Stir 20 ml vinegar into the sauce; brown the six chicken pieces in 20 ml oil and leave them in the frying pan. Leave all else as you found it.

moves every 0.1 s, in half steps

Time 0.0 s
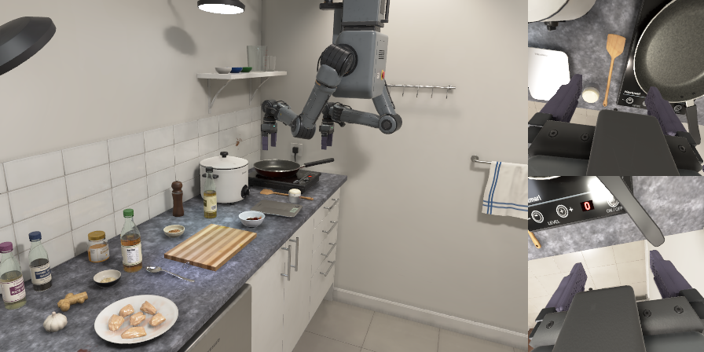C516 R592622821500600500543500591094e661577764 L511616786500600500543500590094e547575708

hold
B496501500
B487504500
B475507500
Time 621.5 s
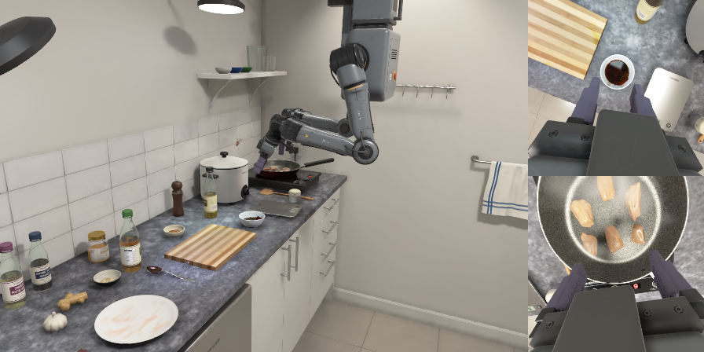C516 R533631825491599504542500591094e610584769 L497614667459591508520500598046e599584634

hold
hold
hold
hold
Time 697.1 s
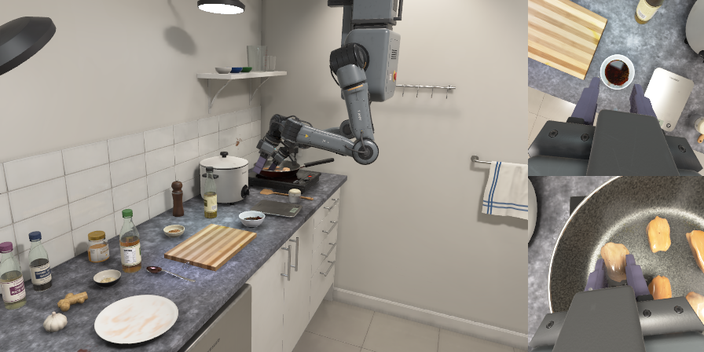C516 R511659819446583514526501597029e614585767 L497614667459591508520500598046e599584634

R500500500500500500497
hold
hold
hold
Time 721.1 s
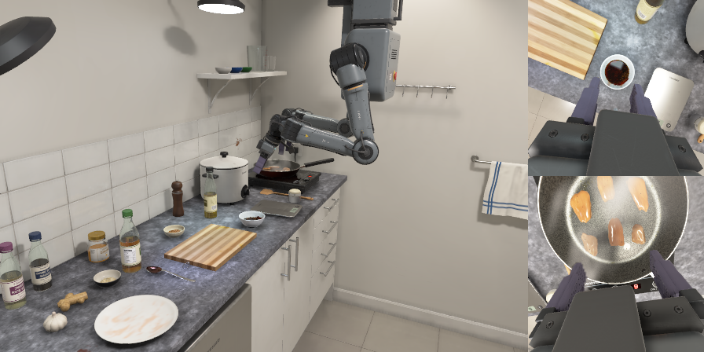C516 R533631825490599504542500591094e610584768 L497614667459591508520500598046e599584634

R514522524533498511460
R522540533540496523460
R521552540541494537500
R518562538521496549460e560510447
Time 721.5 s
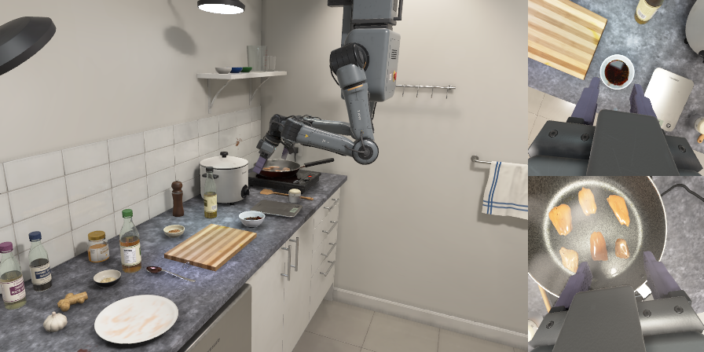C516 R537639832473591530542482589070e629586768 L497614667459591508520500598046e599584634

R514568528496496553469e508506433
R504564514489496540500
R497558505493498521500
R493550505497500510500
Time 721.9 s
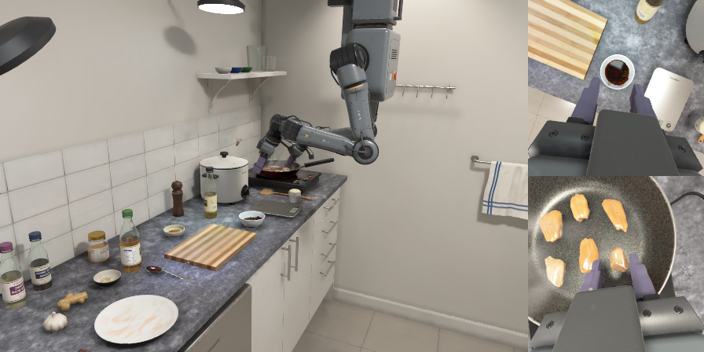C516 R538653836449582527543498590039e629587760 L497614666459591508520500598046e599584634

R493540505
R496526502
hold
hold
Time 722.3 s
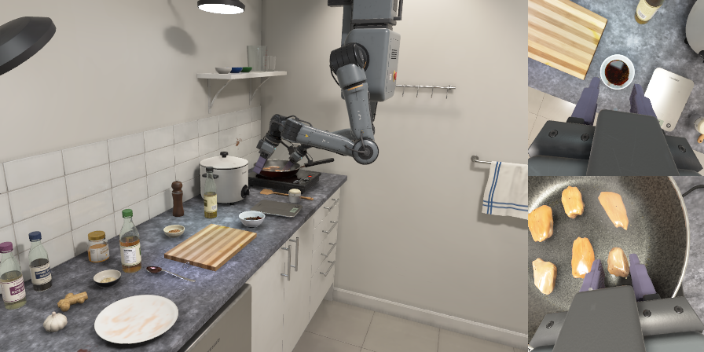C516 R537658837447581526543499590039e627587762 L497614667459591508520500598046e599584634

hold
R500500500
R500500500500500500497
hold
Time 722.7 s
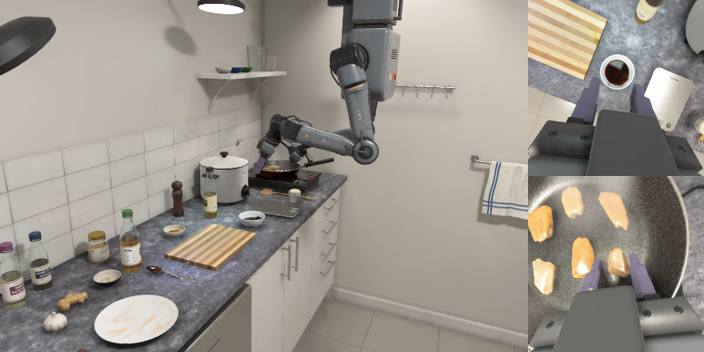C516 R537658837447581526543498590039e627587762 L497614667459591508520500598046e599584634

hold
hold
R500500500500500500497
hold
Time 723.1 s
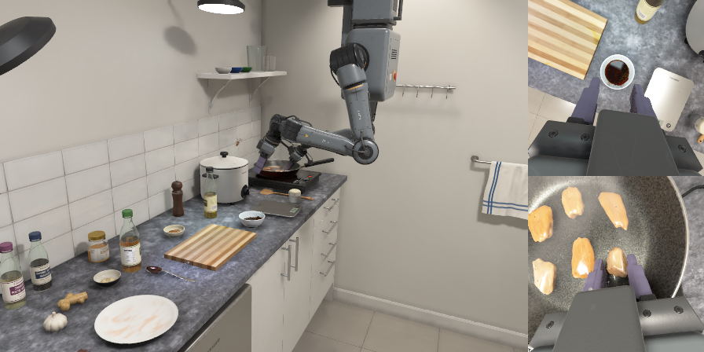C516 R537658837447581526543498590033e627587762 L497614667459591508520500598046e599584634

R500500500500500500497
hold
R500500500500500500497
hold
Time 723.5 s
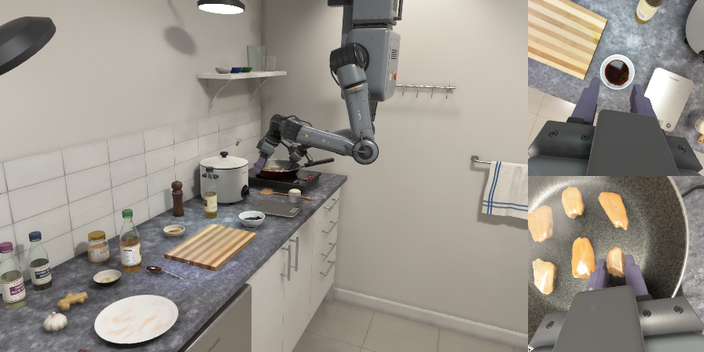C516 R537658837447581526543498590027e627587762 L497614667459591508520500598046e599584634

R500500500500500500497
hold
R500500500500500500497
hold
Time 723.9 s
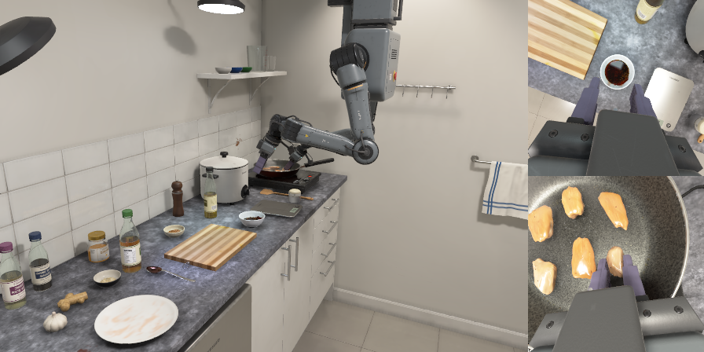C516 R537658837447581526543498590022e627587762 L497614667459591508520500598046e599584634

R500500500500500500497
hold
hold
hold
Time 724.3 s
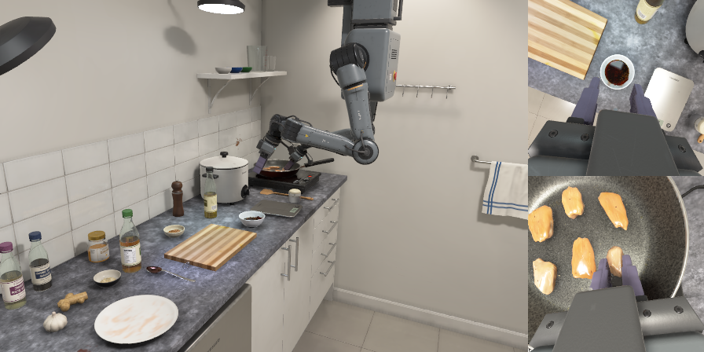C516 R537658837447581526543498590020e627587762 L497614667459591508520500598046e599584634

hold
R497478501500498500497
R497456501504492498496
R495456504524464490500
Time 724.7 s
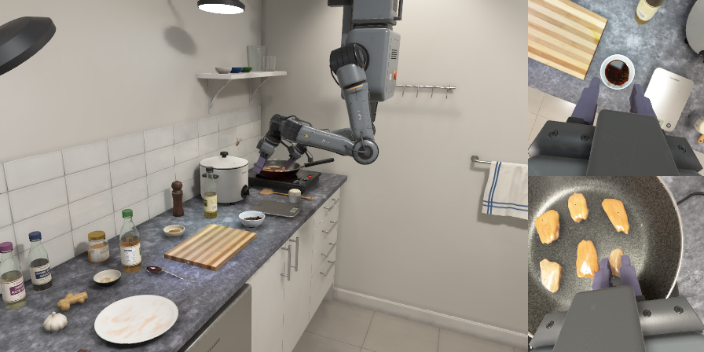C516 R537653837447581526540497591016e628587762 L497614667459591508520500598046e599584634

R492466507545434482497
R489474507556420479500
R487478507558416478497e546482574
R489486503561416477500e540478575
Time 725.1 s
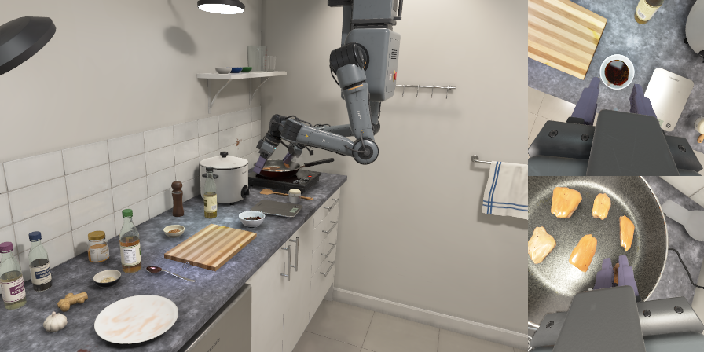C516 R534647838445579527483458589011e638584776 L497614667459591508520500598046e599584634

R488490505562416475497e534472579
R489496507564416476500
R488500509564418476500
R490504506565420475500
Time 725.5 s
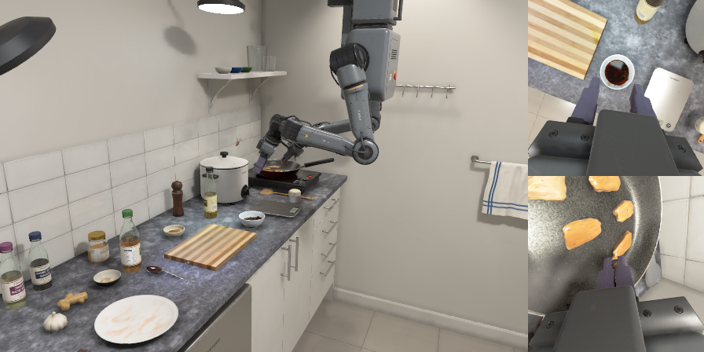C516 R532646840442576528431435532007e644577794 L497614667459591508520500598046e599584634

R490504506565420475500
R490510506567422476500
R489516507569422475500
R488520505569422475497e479474537
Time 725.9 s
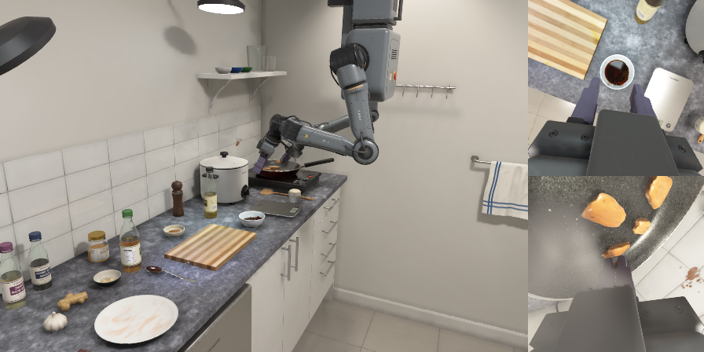C516 R530649841438573531423454455007e643569807 L497614667459591508520500598046e599584634

R490520506567426476500e478480527
R500526500552444481500
R509530496533462486500
R514524492512480486500
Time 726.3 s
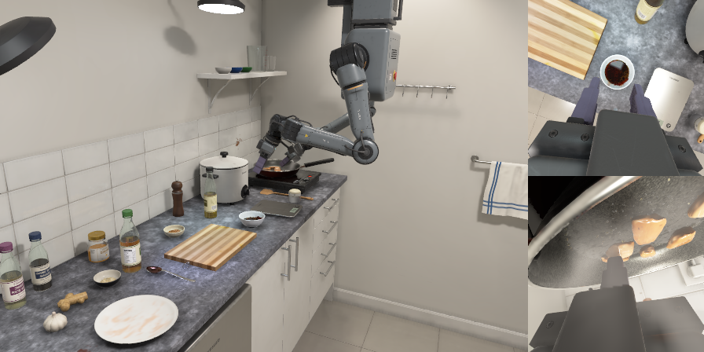C516 R530654841436570531449490415000e639566811 L497614667459591508520500598046e599584633

hold
R503502499
hold
hold
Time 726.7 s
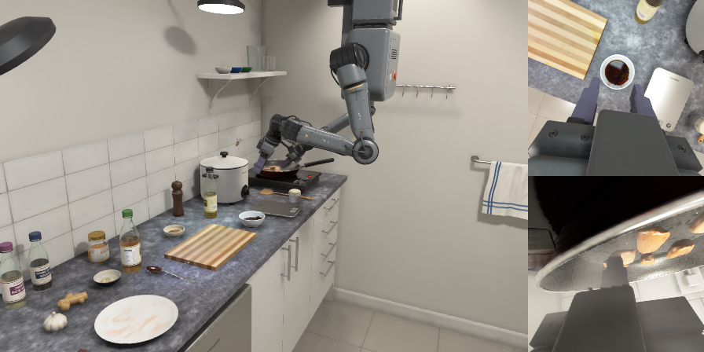C516 R531656841437572530451493413000e639565812 L497614667459591508520500598046e599584633

hold
hold
hold
hold
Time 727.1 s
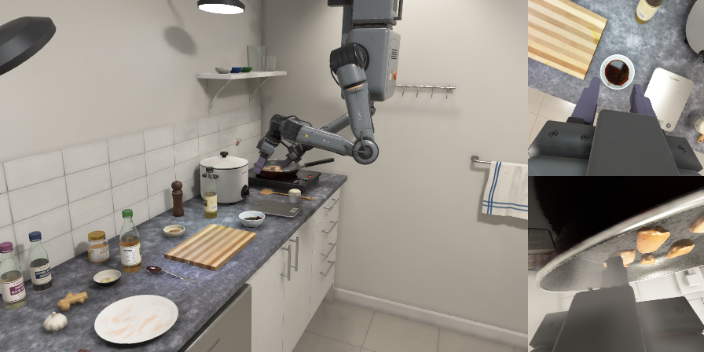C516 R531655841437572530451493413000e639565812 L497614667459591508520500598046e599584633

hold
hold
R500500500500500500540
R500500500500500500540
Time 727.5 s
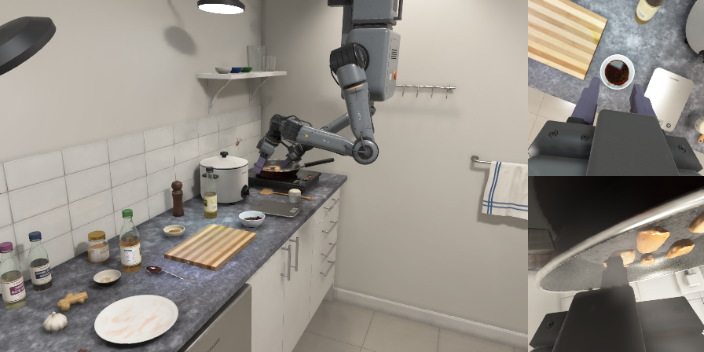C516 R531656841437572530451493413000e639565812 L497614667459591508520500598046e599584633

R500500500500500500540
R500500500500500500540
R500500500500500500540
R500500500500500500540
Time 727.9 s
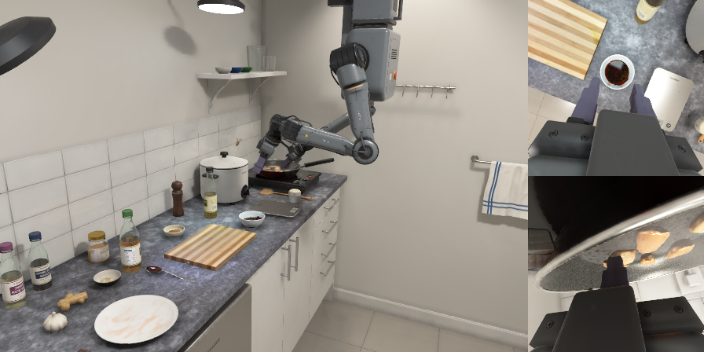C516 R531656841437572530451493413000e639565812 L497614667459591508520500598046e599584633

R500500500500500500540
R500500500500500500536
hold
hold
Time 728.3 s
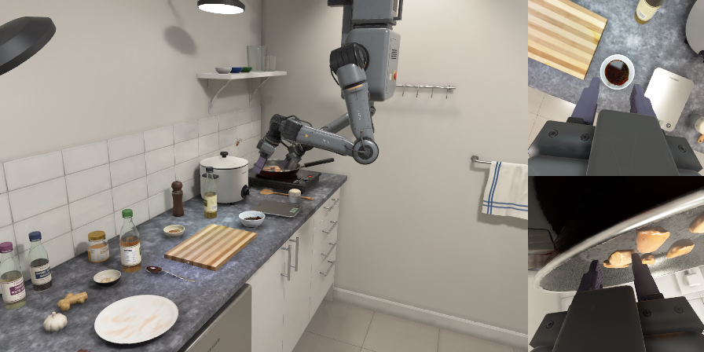C516 R531656841437572530451493413045e639565812 L497614667459591508520500598046e599584633

hold
hold
R503486499
R506462497
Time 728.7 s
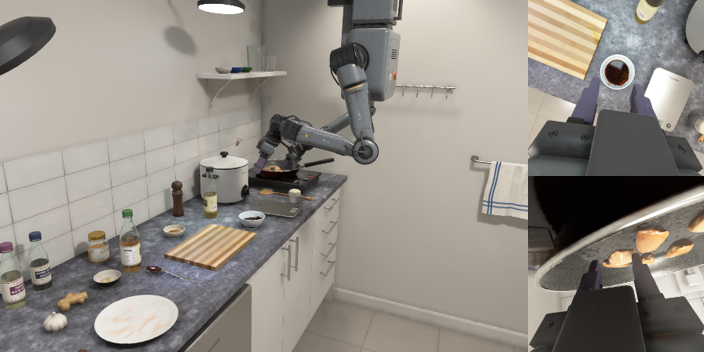C516 R531655841437572530451493413045e640565812 L497614667459591508520500598046e599584633

R510446490489506503500
R507444479471520507500
R501460466447534512500
R492482457428546517500
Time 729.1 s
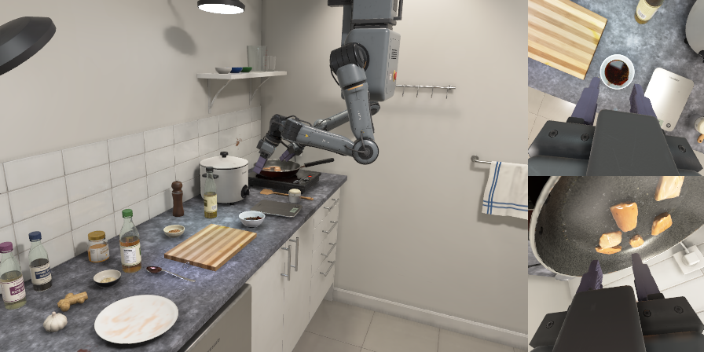C516 R532643836437574523440472425045e646561815 L497614667459591508520500598046e599584634

R491496451420556519500
R490502453419562514500
R491502456421566510500
R490500460424570505500e494542446
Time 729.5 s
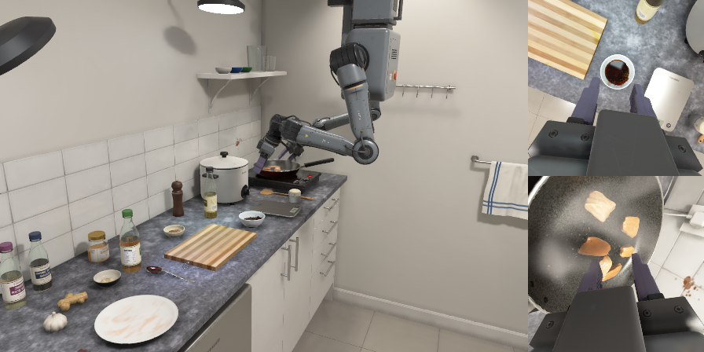C516 R530643826435575506424436488045e647568807 L497614667459591508520500598046e599584633

R493502459424572501500
R492500461427574500500
R492500466431578500500
R493502468436582500500
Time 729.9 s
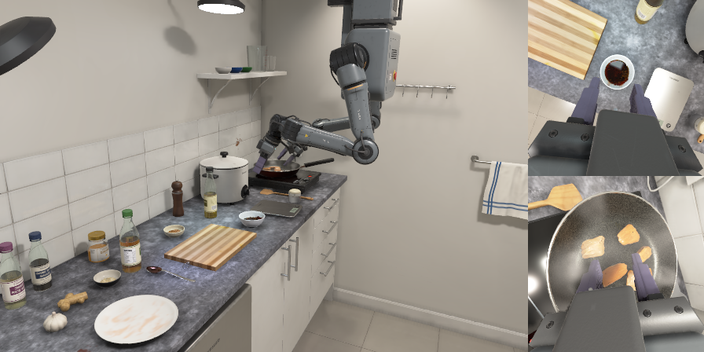C516 R528643818436577501441450563045e644577793 L497614667459591508520500598046e599584633

R493502471439582498500
R495502472441582499500e479534410
R495504481451580502500
R498512487462576502500
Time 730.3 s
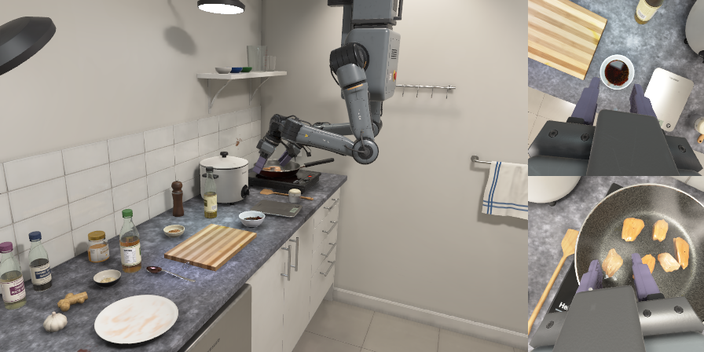C516 R527644812438578506494487599045e641584774 L497614667459591508520500598046e599584633

R498514496471572502500
R499516497474570501500
R498526496478558502500
R493540501487536502500
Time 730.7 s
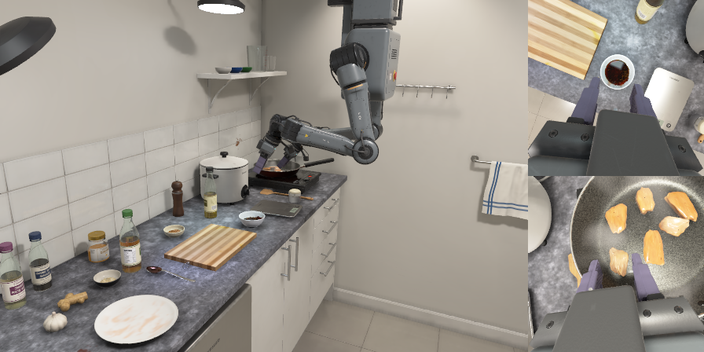C516 R527648811444580520544508590045e637587759 L497614666459591508520500598046e599584633

R490546506496516500500
R490544506
R493532505500500500500
R496514502
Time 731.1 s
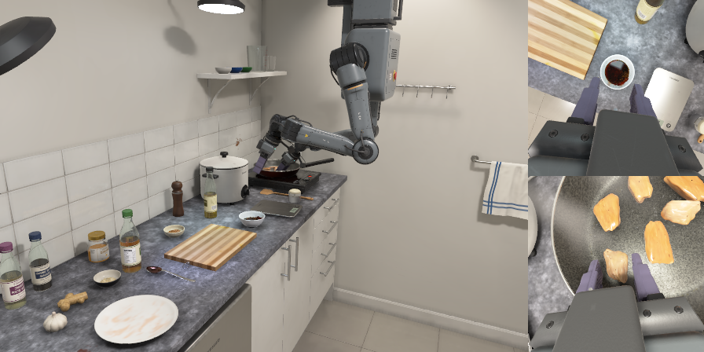C516 R525657812445581522550510586045e632587760 L497614667459591508520500598046e599584633

hold
hold
hold
R500500500500500500497
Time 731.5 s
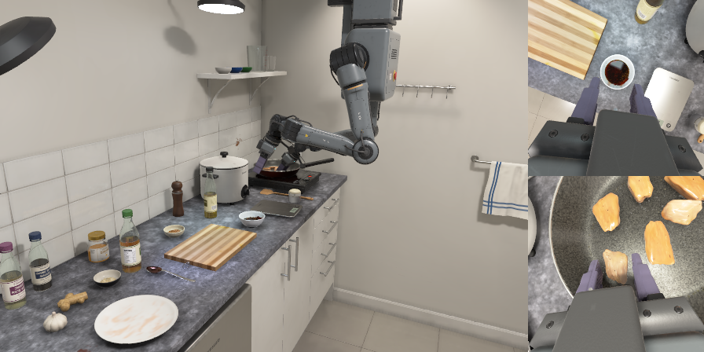C516 R525658812445580522550510586045e632587760 L497614667459591508520500598046e599584633

R500500500500500500496
hold
hold
R500500500500500500497
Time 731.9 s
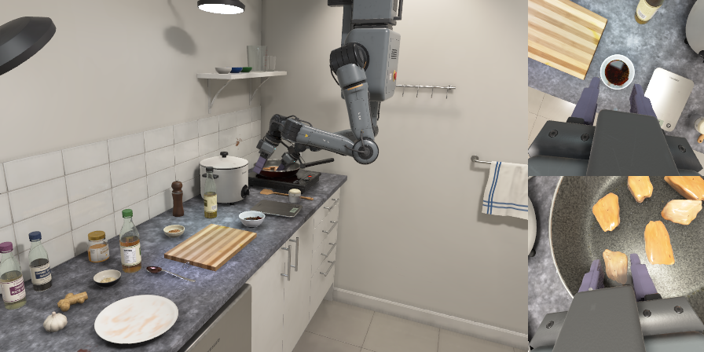C516 R525658812445580522550510586041e632587760 L497614667459591508520500598046e599584633

hold
R500500500500500500497
hold
R500500500500500500497
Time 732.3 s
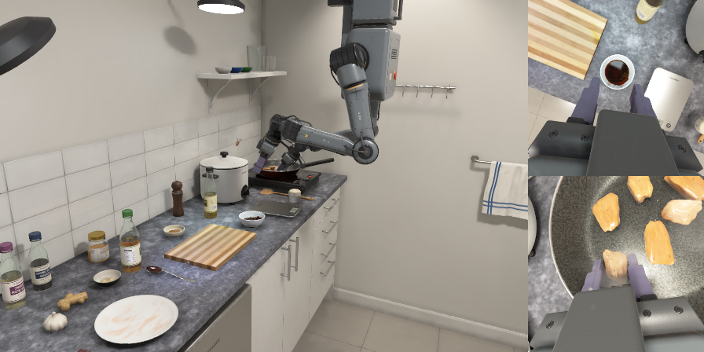C516 R525658812445580522550510586035e632587760 L497614667459591508520500598046e599584633

hold
R500500500500500500497
hold
R500500500500500500497
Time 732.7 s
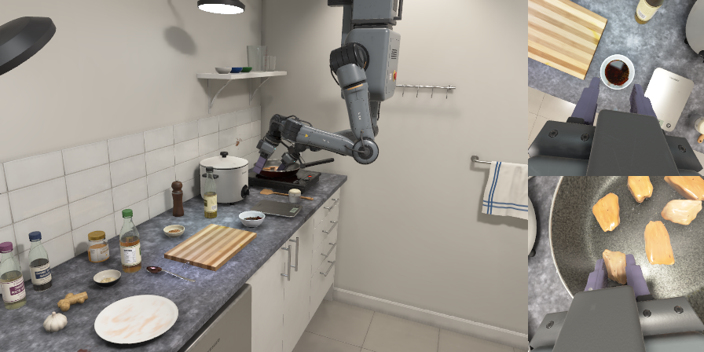C516 R525658812445580522550510586029e632587760 L497614667459591508520500598046e599584633

hold
R500500500500500500497
hold
hold
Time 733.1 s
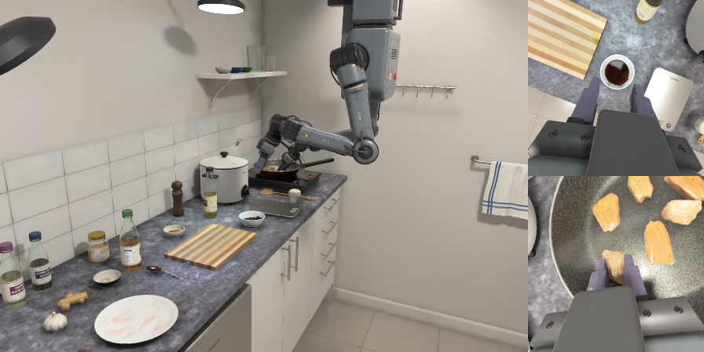C516 R525658812445580522550510586024e632587760 L497614667459591508520500598046e599584633

hold
hold
R501480498500500500497
R498460499505494498496
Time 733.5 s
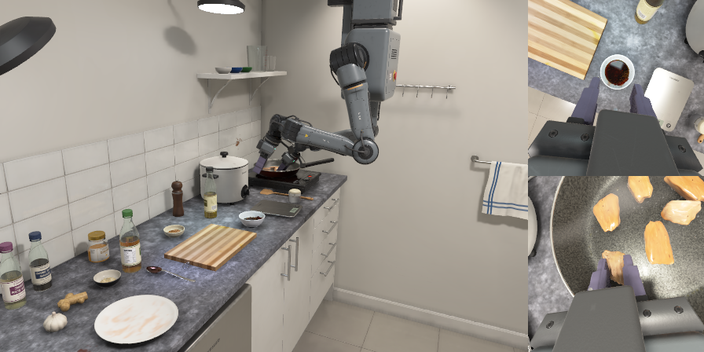C516 R525656812445580522550510586023e632587760 L497614667459591508520500598046e599584633

R496458502525470489500
R494464506543446481500
R492472509553432475500
R492482507559426473500
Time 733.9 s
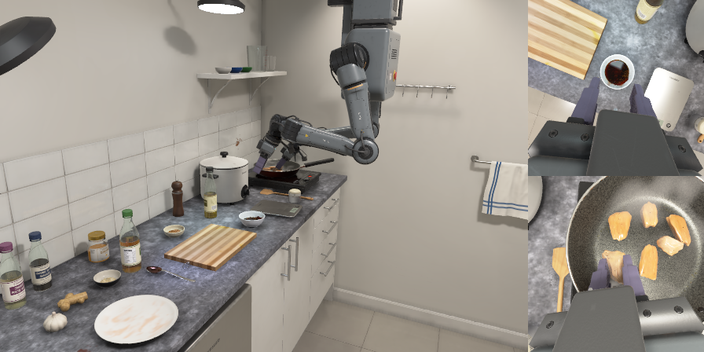C516 R524648813446580525523485596022e637585772 L497614667459591508520500598046e599584633

R490486506559424473500
R490486506559424473500
R489492507557424472500
R490500506555422471500
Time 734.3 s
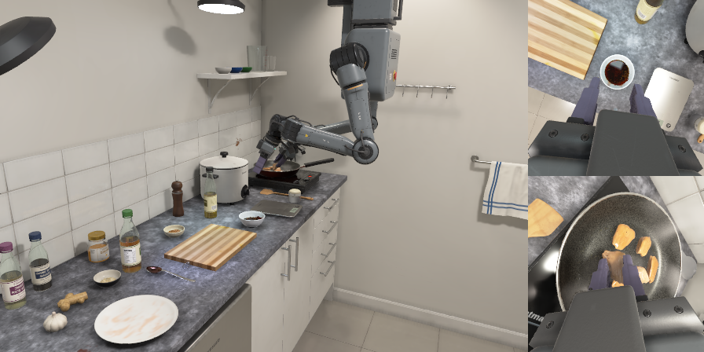C516 R521645814447579531456443569022e638578792 L497614667459591508520500598046e599584633

R490500506555422471500
R490502506555422471500
R490506506555424471500
R489510507555424471500
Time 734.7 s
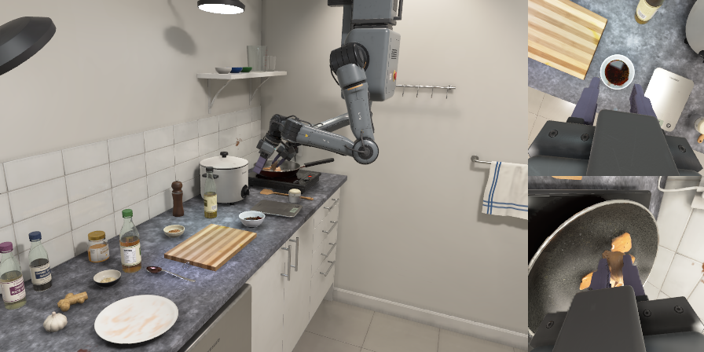C516 R519646815445577533419441504021e633570807 L497614667459591508520500598046e599584633

R490514506556424470500
R490518506558424471500
R488520505558424471500
R491520504555428471500
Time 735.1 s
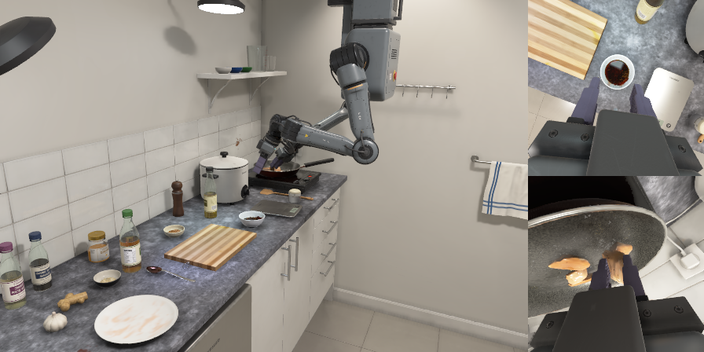C516 R517650817443575534427473437021e625563814 L497614667459591508520500598046e599584633

R504524498536452481500
R517528491517478491500
R526528483503492490500
R526520483495498488500
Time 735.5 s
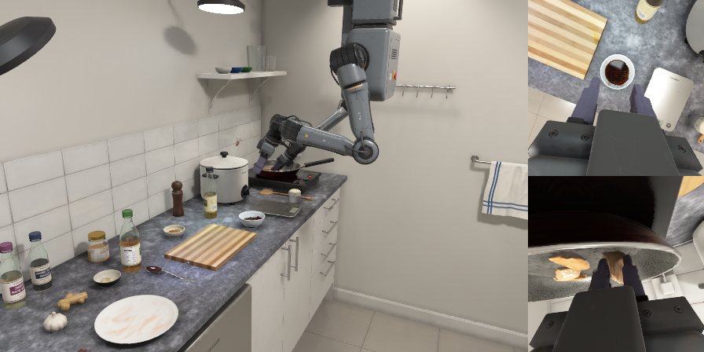C516 R520656815444576533443493418021e622562815 L497614666459591508520500598046e599584633

R527514485490500485500
R528512486491500483500
R517508491494500490497
R505504496498500496496
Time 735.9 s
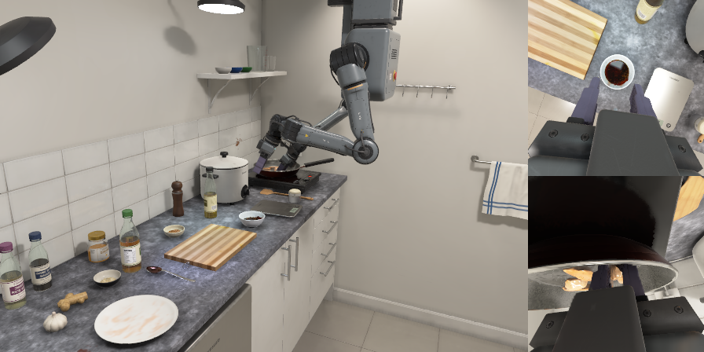C516 R525658812451583528443494418021e624561816 L497614667459591508520500598046e599584633

R500500500498500499509
hold
R499498502500500500497
hold
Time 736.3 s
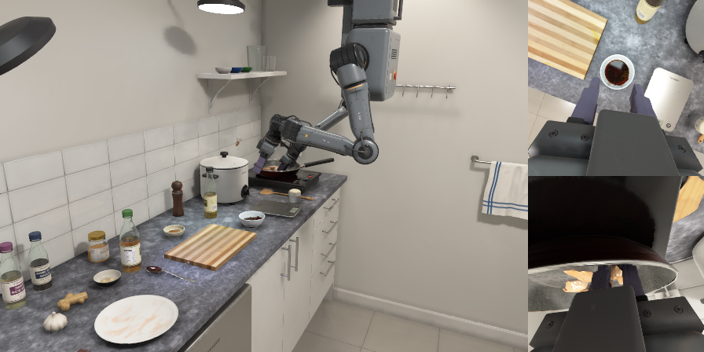C516 R525658812452583528443494418021e623561816 L497614667459591508520500598046e599584633

hold
hold
hold
hold
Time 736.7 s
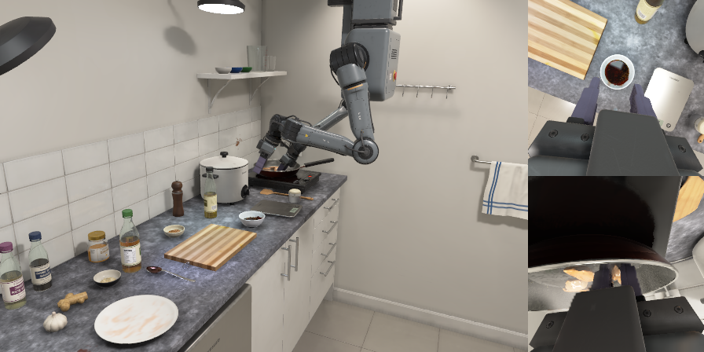C516 R525658812452583528443494418017e623561816 L497614667459591508520500598046e599584633

hold
hold
hold
hold
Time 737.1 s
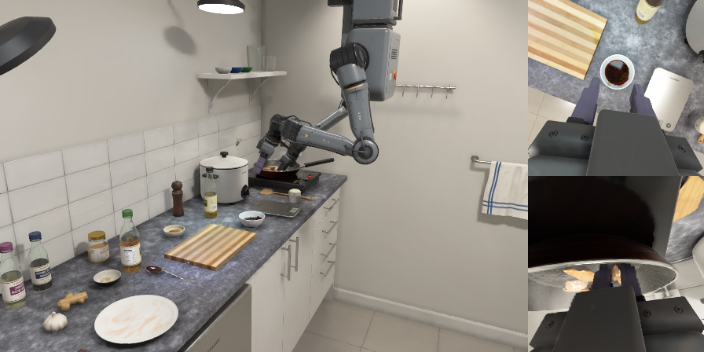C516 R525658812452583528443494418017e623561816 L497614667459591508520500598046e599584633

hold
hold
hold
hold
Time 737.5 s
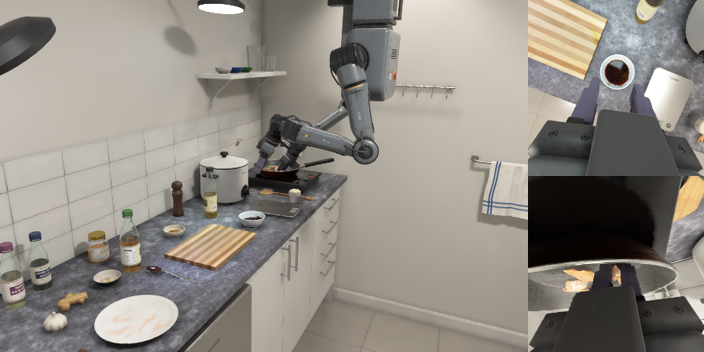C516 R525658812452583528443494418017e623561816 L497614667459591508520500598046e599584633

R500500500500500500529
hold
hold
hold
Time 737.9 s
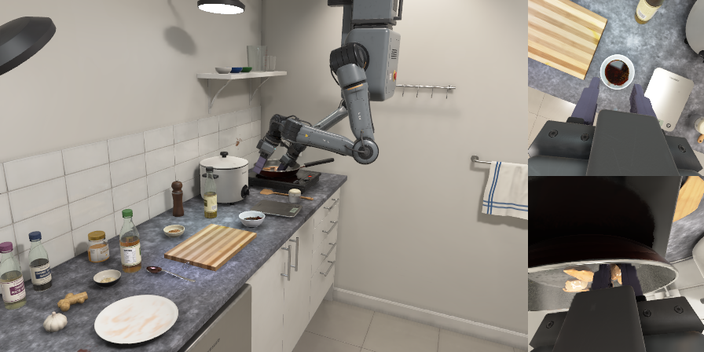C516 R525658812452583528443494418025e623561816 L497614667459591508520500598046e599584633

hold
hold
R501490498
R504468498
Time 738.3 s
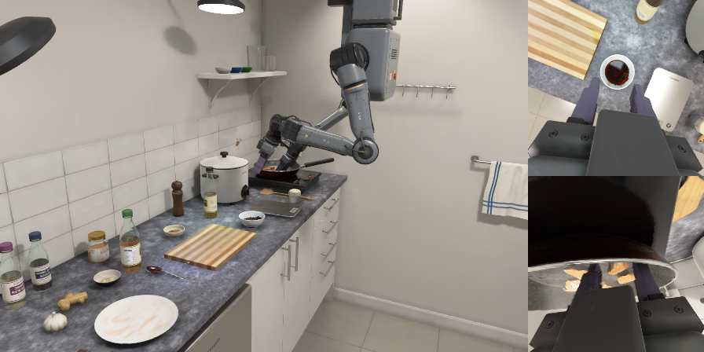C516 R525657812452583528443494418046e624561816 L497614666459591508520500598046e599584633

R508448498496508502500
R508440498488524509500
R507452499477544517500
R504476505464564523500
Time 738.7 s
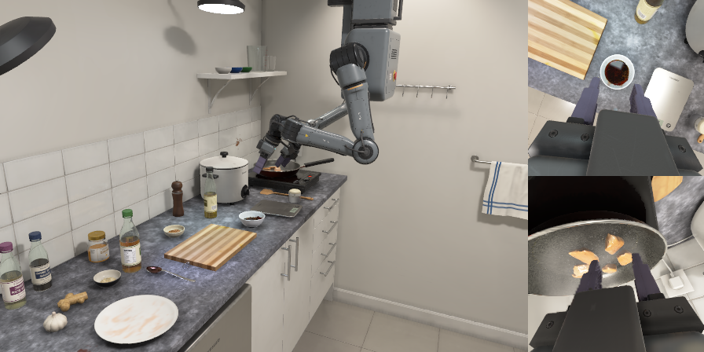C516 R526646812451582529430482431046e630558819 L497614667459591508520500598046e599584633

R503494506456578528500
R502500508455584530500e530540459
R502500508455584530500
R502502508455582532500
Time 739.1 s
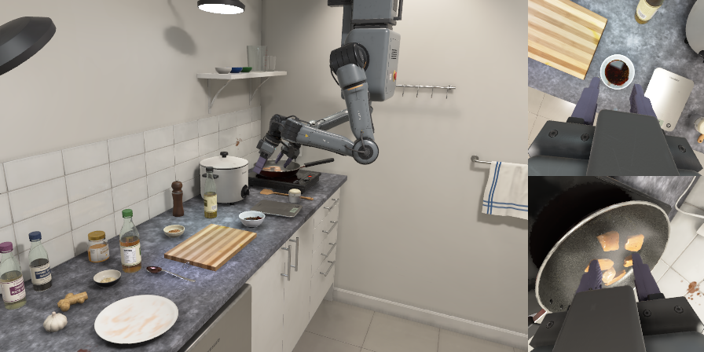C516 R527645813451582531413454485046e636566811 L497614667459591508520500598046e599584634

R501500510456582533500
R501500510456582533500
R501500510455582534500
R504500509455582534500
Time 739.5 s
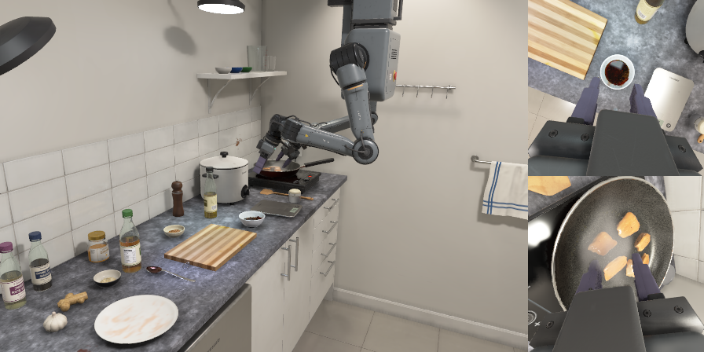C516 R527645816451581534446442561046e641574799 L497614667459591508520500598046e599584633

R504500509455582534500
R502500508455582534500
R501500510458578534500
R502500508463570532500
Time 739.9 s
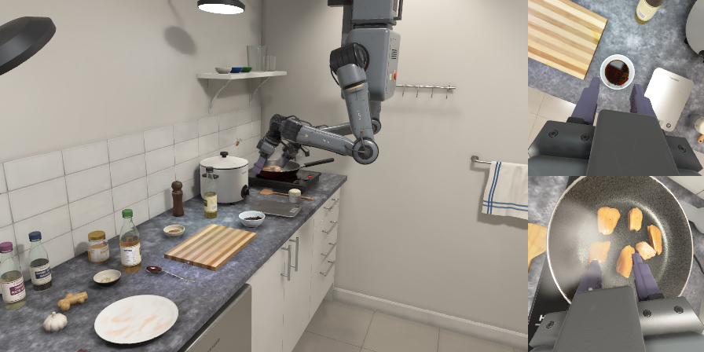C516 R528645818452580536509464593046e642582782 L497614667459591508520500598046e599584633

R501498507469558526500
R500498504478544519500
R501500503486528513500
hold
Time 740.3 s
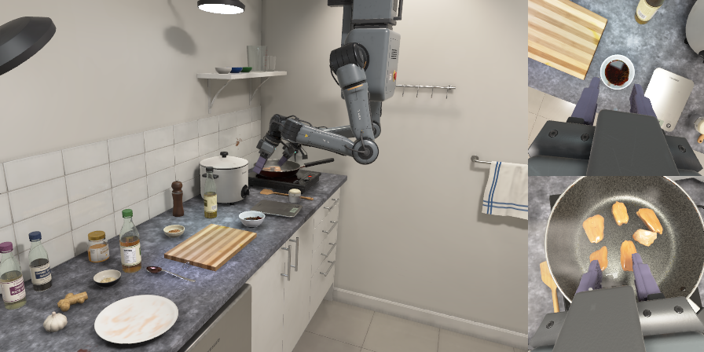C516 R528645819453579538546485588046e640585771 L497614667459591508520500598046e599584633

hold
hold
hold
R502490505493500492540
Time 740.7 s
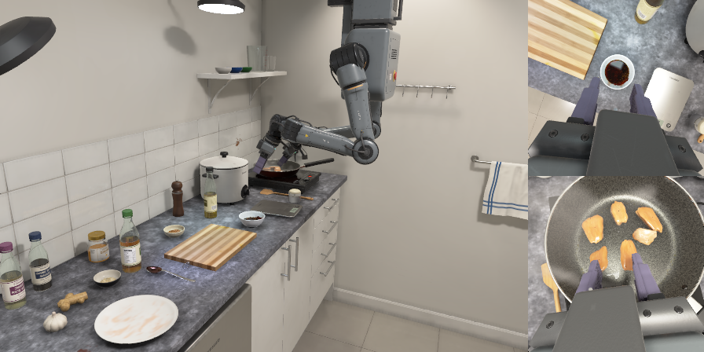C516 R528645819453579538546485588046e640585771 L497614667459591508520500598046e599584633

R506478510483500481540
R507468516476500473540
R512464516472500468540
R513460517470500467540
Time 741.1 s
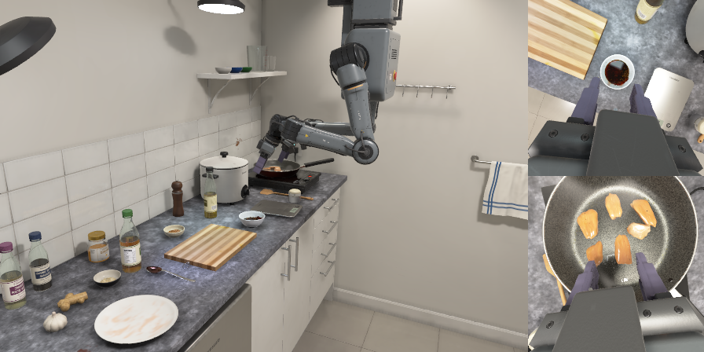C516 R530639822468592524544491589064e629586769 L497614667459591508520500598046e599584633

R514462515470500467530
R512468511476498470500
R507472508481498478500
R504484505489500487500
